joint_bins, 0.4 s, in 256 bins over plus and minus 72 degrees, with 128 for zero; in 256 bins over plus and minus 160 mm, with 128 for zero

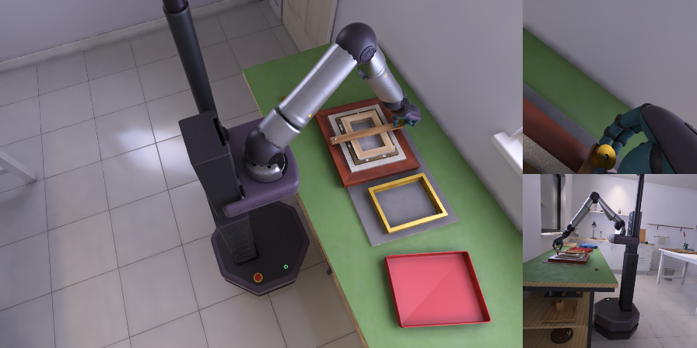R joints -14 53 -10 93 -18 -1 30, 649 66 915, -1 -1 -100, 100 -3 -1, 22, tips 16 29 124, 24 66 125, 6 64 125, -10 42 56, -22 42 51. Torso joints 783. Base. Camera -83 -459 1989, 12 43 -90, 94 -35 -4

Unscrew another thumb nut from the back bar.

184 144 196 120 91 148 80 18 128 128 128 128 128 128 128 127 127 128 128 128 128 128 128 128 128 128 128
